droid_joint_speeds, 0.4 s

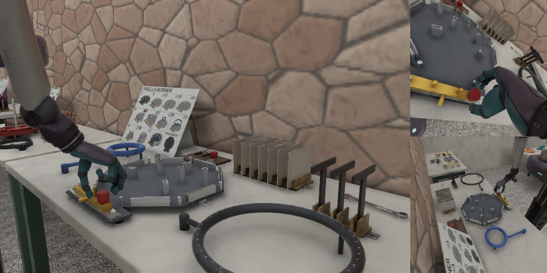R joints 87 81 10 115 -59 -32 -34, 241 -226 890, 0 -1 -100, 100 5 0, 43, tips 15 18 124, 24 75 126, 6 76 125, -10 41 64, -22 39 58. Torso joints 961. Base. Camera 157 -1024 1189, 41 89 -22, 91 -42 -2

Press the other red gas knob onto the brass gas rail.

[-0.35, -0.19, 0.09, 0.22, 0.45, -0.06, -0.13, 0.56, 0.000, 0.000, 0.000, 0.000, 0.000, 0.000, 0.000, 0.000, 0.000, 0.000, -0.003, 0.005, 0.000, 0.000, 0.000, 0.000, 0.000, 0.000, 0.000]
